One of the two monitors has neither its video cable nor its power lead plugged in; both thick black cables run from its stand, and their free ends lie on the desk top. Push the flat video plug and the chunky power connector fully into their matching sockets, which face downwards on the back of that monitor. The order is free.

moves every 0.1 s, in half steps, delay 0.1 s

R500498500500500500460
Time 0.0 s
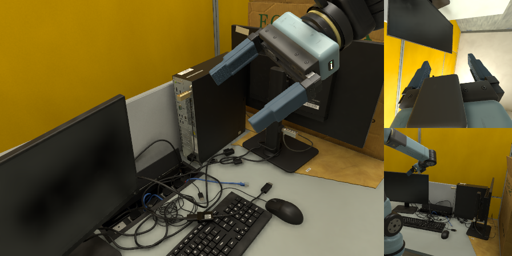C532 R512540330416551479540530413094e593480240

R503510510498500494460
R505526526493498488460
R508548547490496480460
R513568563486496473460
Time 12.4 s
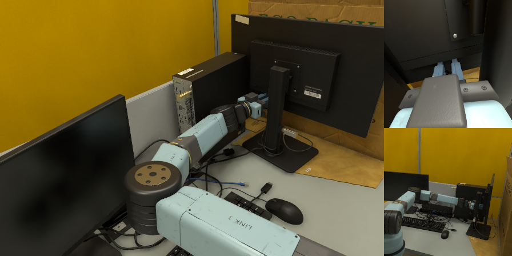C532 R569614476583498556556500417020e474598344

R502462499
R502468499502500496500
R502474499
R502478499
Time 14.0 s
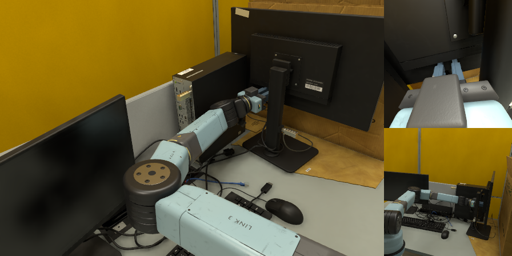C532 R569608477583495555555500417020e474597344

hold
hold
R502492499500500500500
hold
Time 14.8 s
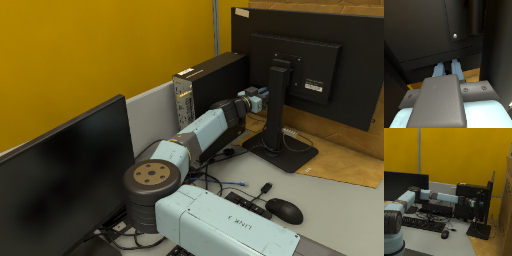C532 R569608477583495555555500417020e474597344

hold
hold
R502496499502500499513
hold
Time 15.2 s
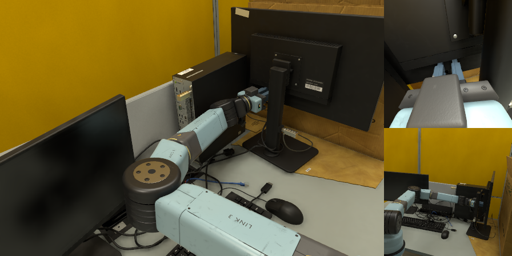C532 R569608477583496555555500417020e474596344

hold
hold
hold
hold
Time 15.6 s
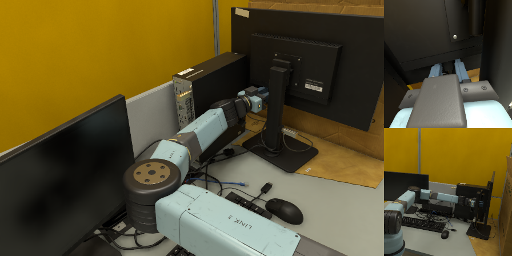C532 R569608477583495555555500417033e474597344

R482510486498500504504
R462522474495498509500
R449524466492498519500
R452522467488498527500
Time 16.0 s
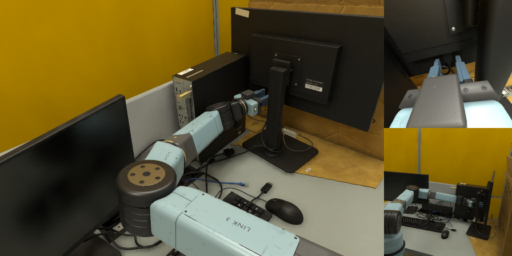C532 R563611473583500556556501417037e472594340

R457520470486498534500
R460522475482498536500
R463520475482498536500
R463522475482498536500
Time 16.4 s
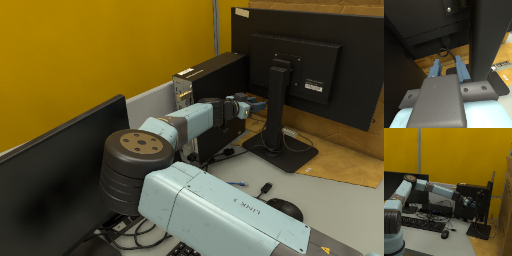C532 R554616467579526556557506418037e472572334

R464524477482496536500
R466524478484496538500
R466524478484498538500
R467526480482498536500
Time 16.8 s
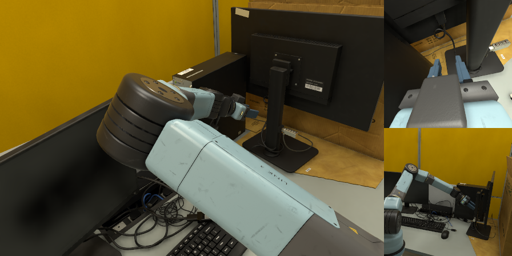C532 R546622463567552553556511418037e481547333

R468528482482498536500
R468530482482498536500
R468530484482498536500
R469530486482498536500
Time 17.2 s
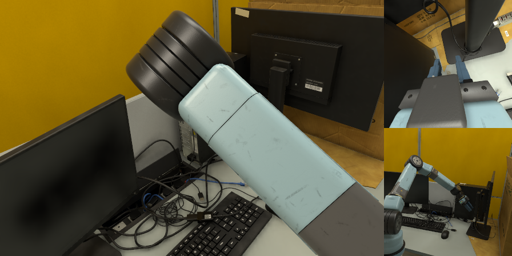C532 R539629459550574546554515417037e496529337

R470530488482498536500
R469532489482498536500
R471534492482500536500
R472536494482500536500
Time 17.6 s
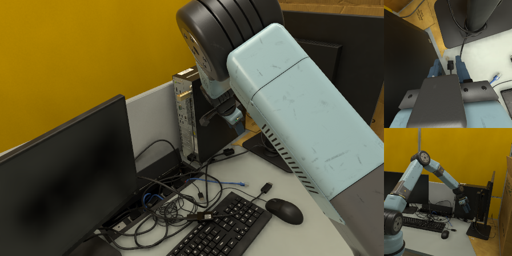C532 R532636456528589536551518416037e514519344

R474536495482500536500
R475536497482500536500
R477538500482502536500
R480538500484502538500
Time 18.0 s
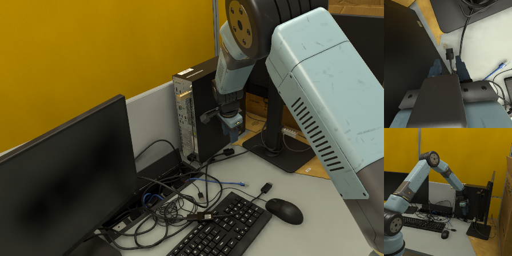C532 R526644455504597524546520413037e531516354

R486532501486502531500
R491524502490500523500
R493514500495500514500
R503504500
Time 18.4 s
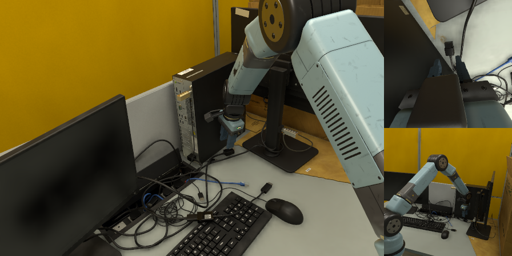C532 R522650456485598516541521411037e546519363

R502500499498500501500
Re509502505
hold
R502496499
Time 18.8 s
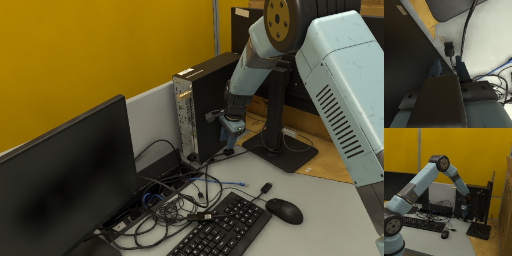C532 R523651456483597515540521411037e549520365

R499498498
R500508497
R500520497502500499500
R500530497503500498500
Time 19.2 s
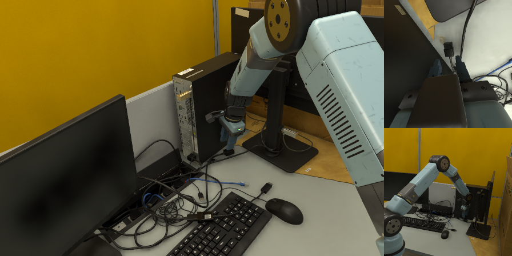C532 R522652456484597515540521411037e549520365

R499534498
R498534501503500500500
R497528502
R497520502
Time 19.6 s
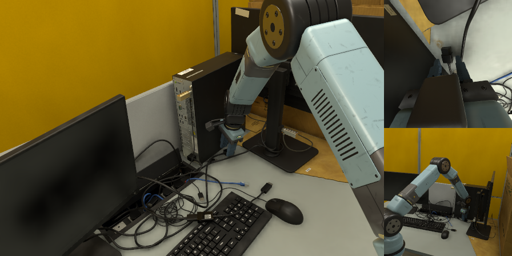C532 R522660456484597517541522411037e548524368

R498512501500498500497
R502506499499498498500
R503502498496496498493
R502498496495494496500
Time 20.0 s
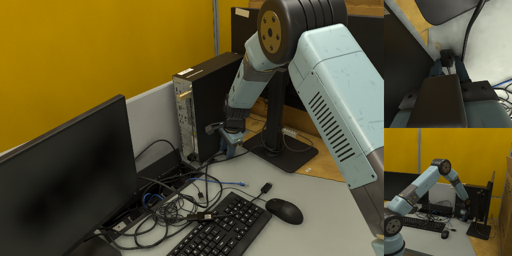C532 R522663456485597516542521412031e547527369

R504498495495494496500
R501498494496498498500
R502498499497500500500
hold
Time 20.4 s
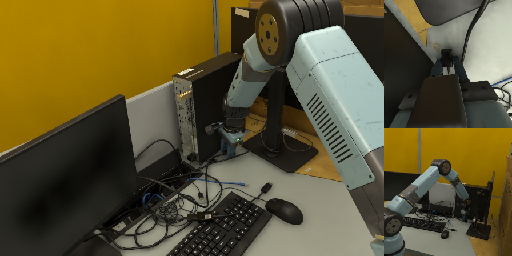C532 R522663455486598513545518412030e546527370

R500496500500500500470
hold
hold
R502498499
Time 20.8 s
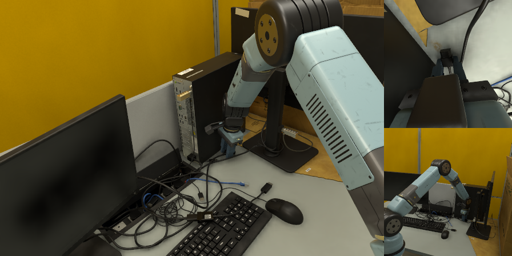C532 R522663456486598512545517412026e546528370

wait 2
R504480499502498496500
R507460500504498492500
R513444500512498483500
R518440504518496474500
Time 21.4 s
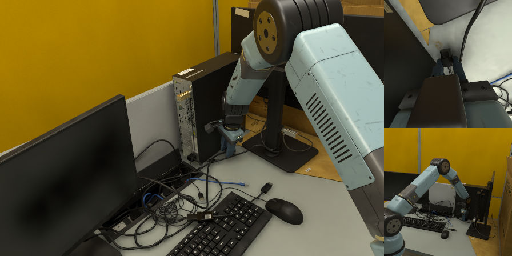C532 R523659456489598514546517413026e545525368

R519436505518494468500
R525440509518494468500
R526444510520496467500
R528446514522496466500
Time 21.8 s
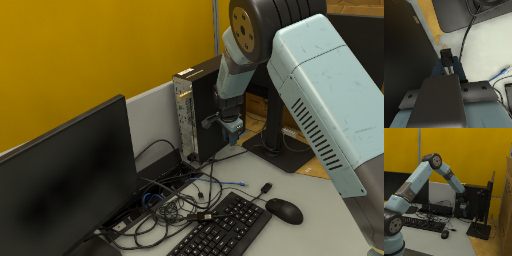C532 R527647457508596526553518417026e531519357

R527450515522496466500
R529452518521496469500
R529456521521496469500
R531456521520496467500
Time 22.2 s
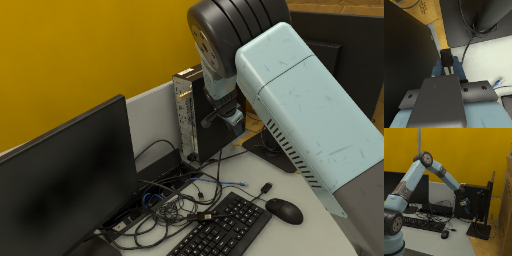C532 R533637460528587540559517421026e515520347

R530460522522494466500
R531462524522494466500
R532464526523496467500
R534466527521498469500
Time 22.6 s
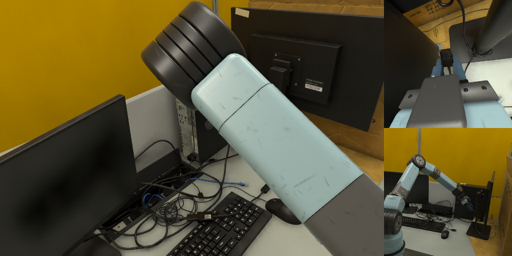C532 R539629465545571554566514426026e499529340

R532468528521496469500
R532470528520496467500
R534470527522496466500
R532472528523496467500
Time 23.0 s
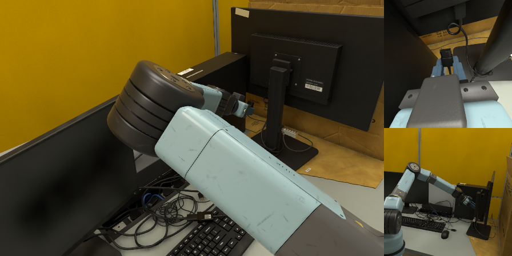C532 R546623471558550564570509430026e483547336

R532476528521496469500
R533478530520496467500
R534478532520496467500
R533480533520496470500
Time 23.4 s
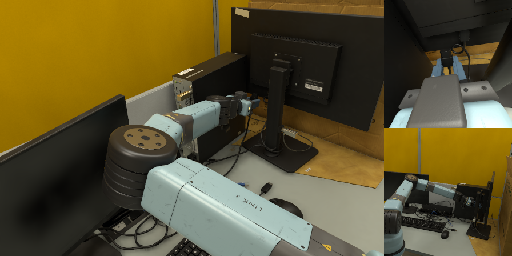C532 R553618478565526571574502432026e473575336

R533484530516498478500
R527490525510498487500
R518494514
R508496504500500497500
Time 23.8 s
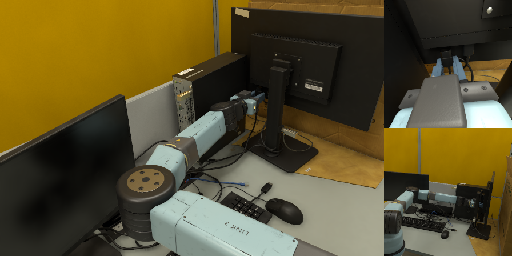C532 R559615484566507575575497434026e472599341

hold
hold
hold
R506490501496502498500
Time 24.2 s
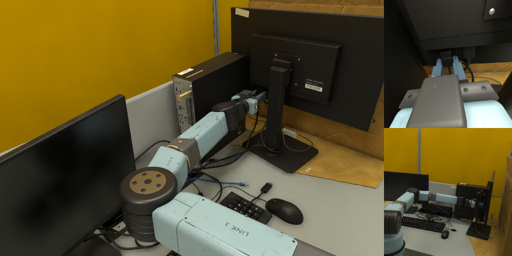C532 R560615485566506575575496434026e473600341

R508484504493502498500
R507484502494502499500
R502488499497502500500
R503488498
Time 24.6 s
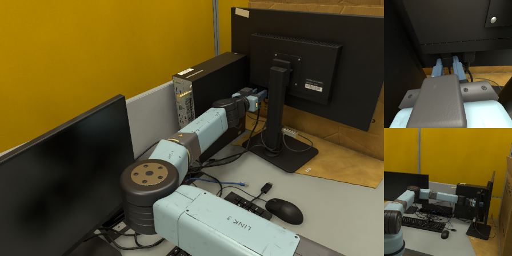C532 R560613485567508573574493433026e474595342

R502490499
R499490496
R500490493
R500490490
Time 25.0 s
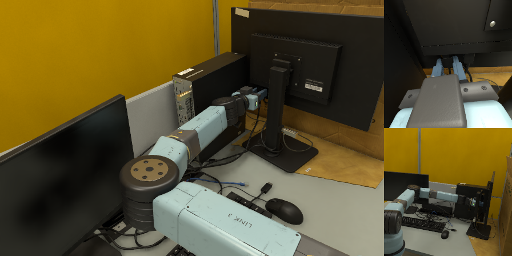C532 R560613485568509573573493433026e474593342

R501490492503502498500
R502488496508502497500
R503488498512500496500
R503486498512498496500
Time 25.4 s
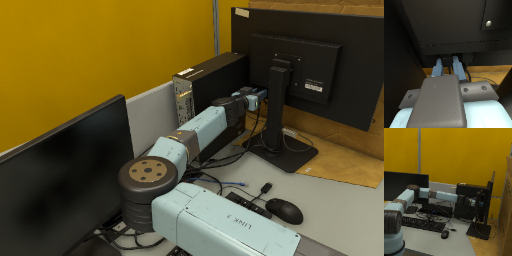C532 R560613484568508573573494432026e473594342

R503486498510498497500
R504486499508496497500
R504486499506496498500
hold
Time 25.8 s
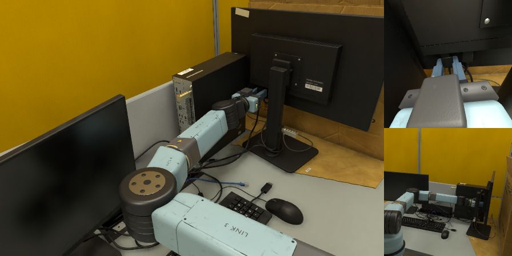C532 R560612484567504574574497433025e473601341

R503486500505498496500
R504484502508500497500
R504484502510502497500
R505480504509502495500
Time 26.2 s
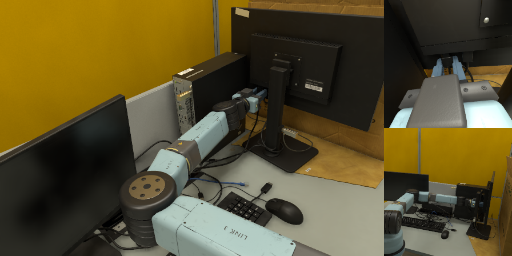C532 R560612485566502575575499434025e473603341

R505476504
R504476502505500496500
hold
hold
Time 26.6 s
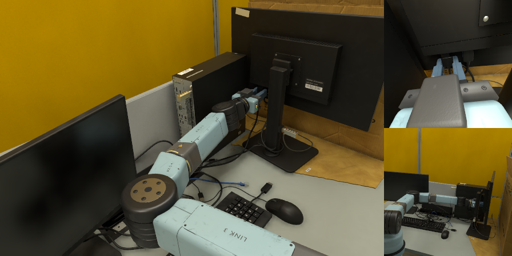C532 R560612485567501574574500433025e473605341

R504482502
R504488502504500495500
R503494500501504494500e505506506
R503500500498510494500
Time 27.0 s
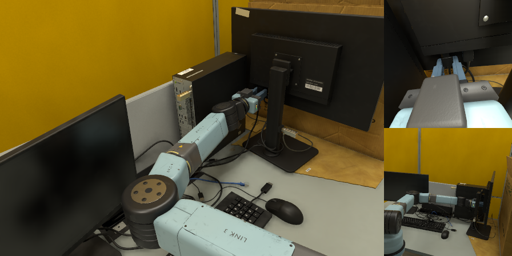C532 R560612485567500574574500433025e473606342

R502504499495514494500
R502506499494514495500
hold
R502500499497502500500
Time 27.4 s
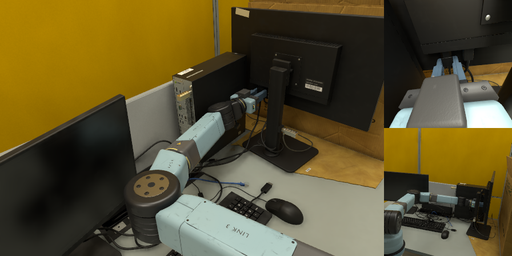C532 R560613485574499567567495426025e474603344

hold
hold
hold
R502496499
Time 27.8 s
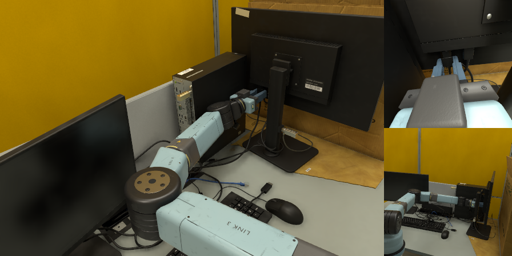C532 R560614485574500567567494426025e474602344

R503496498497502500500
R504494499494502499500
R504492499494502499500
R502490499497504500500
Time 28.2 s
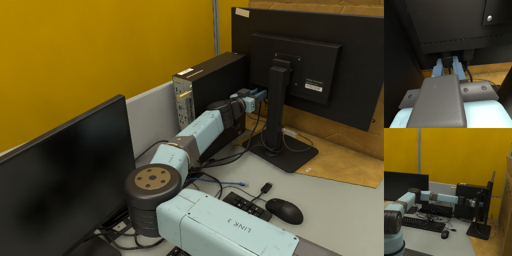C532 R561613485575502566566492425025e475600344

R502490499
R500490500
R500490497
R498490494
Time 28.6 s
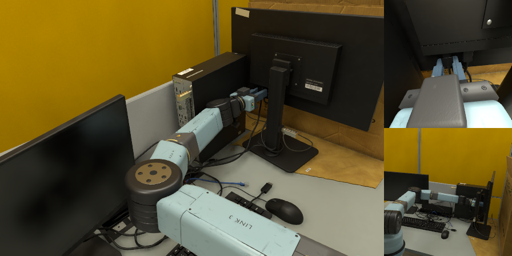C532 R561613485576503565565492424025e475598345

R497490492
R498490491
R502488493505500496500
R504488495510500497500
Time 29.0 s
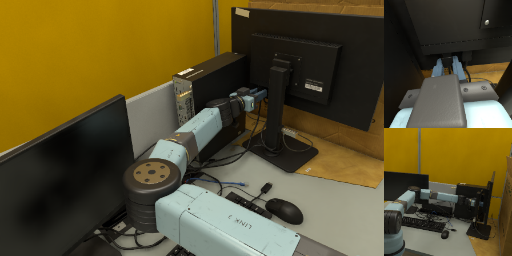C532 R560612484576503565565492425025e474596344

R505492496512500499500
R505492496510500500500
R505492496507500500500
R505492496506498498500
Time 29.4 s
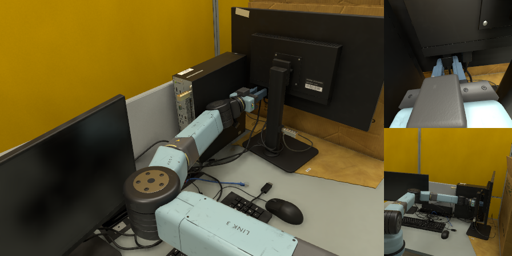C532 R560611484575499566566495425025e474601343

R505492496506498498500
R503492498504498499500
R503492498506498501500
R504492499507500500500
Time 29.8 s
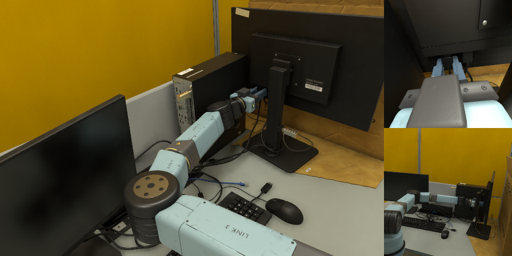C532 R560611485574497568568497426025e474605343

R506490501509504498500
R504486502
R504484502504502499500
hold
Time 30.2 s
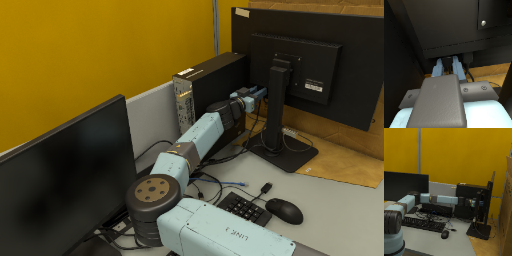C532 R560610485575495566566500425025e474607343

hold
R506488501503500498500
R506484501
R506480501503500498500
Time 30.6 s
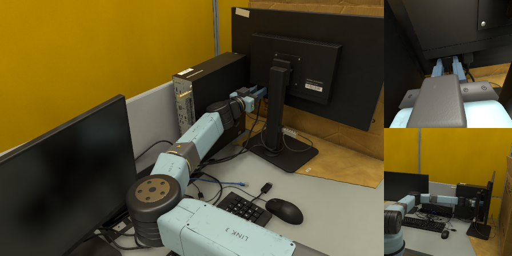C532 R560610485575494566566500425025e475608344

R506474501
R506472501504500495500
R506472501
R506478501
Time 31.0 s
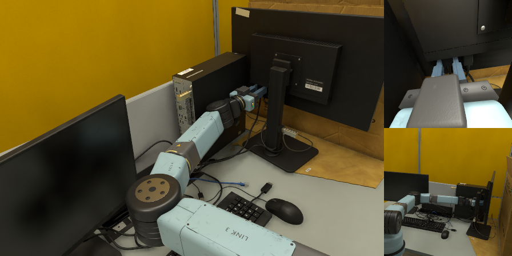C532 R561609485575493566566500425025e475607344

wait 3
R504482499503500498500
R504488499
R504496499502500499500
R504506499
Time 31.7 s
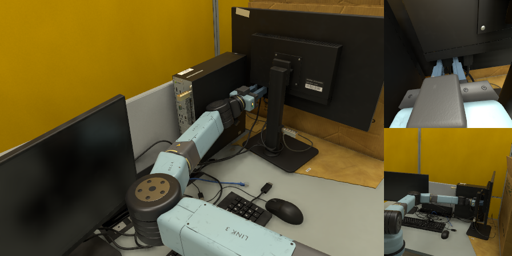C532 R561609485575493566566500425025e475607344

R504518499500500500500
R504528499
R503538498
R503540498
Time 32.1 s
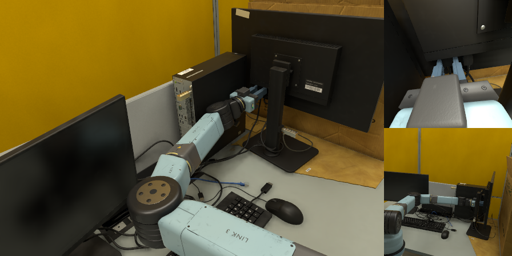C532 R561610485575492566566500425025e475610344

R503540498
R503538498
R502538499
R502540499
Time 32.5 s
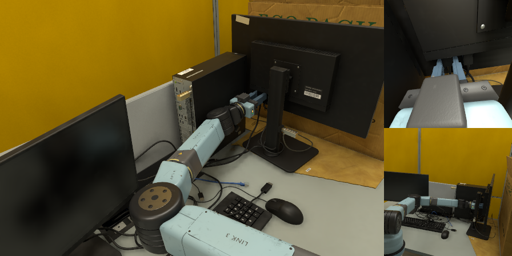C532 R561616485575492566566500425025e475614344

R502540499
R502540499
R502536499
R502530499
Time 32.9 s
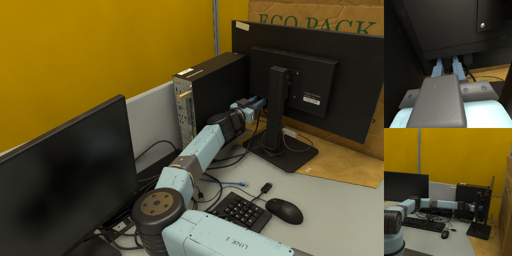C532 R561622485575492566566500425025e476618344

R502514499
R502502499
hold
R502498499
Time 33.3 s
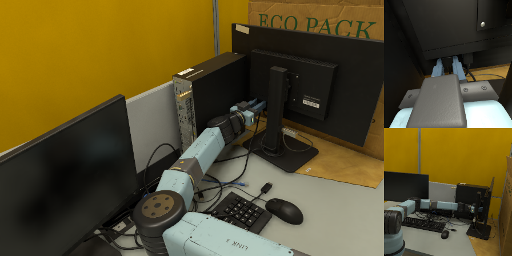C532 R561624485575493566566500425025e476620344

hold
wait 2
R503490500
R503482500
R503468500
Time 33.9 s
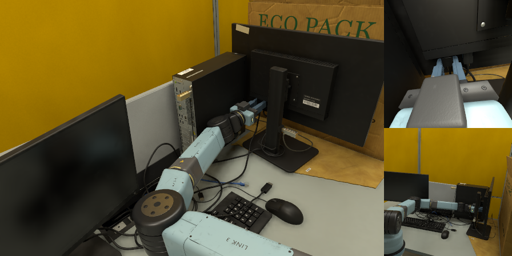C532 R561624485575494566566500425025e476619344

R503456500
R503450500
R503450500
R503446500
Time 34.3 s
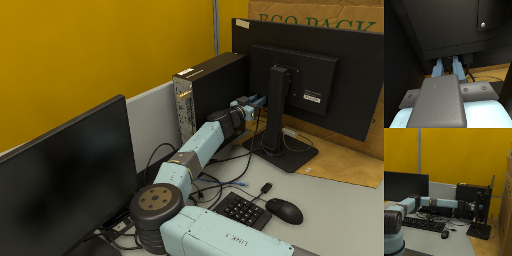C532 R561619485575495566566500425025e475614344

R503448500
R503450500503498498500
R503456500
R504462499e501490502
